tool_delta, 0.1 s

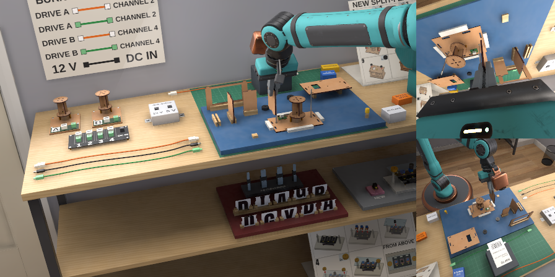R 135 666 1469, -8 92 38, -98 -1 -20, 3. Camera 808, -4 48 88, 100 8 0

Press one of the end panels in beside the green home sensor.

R514497533500500500497
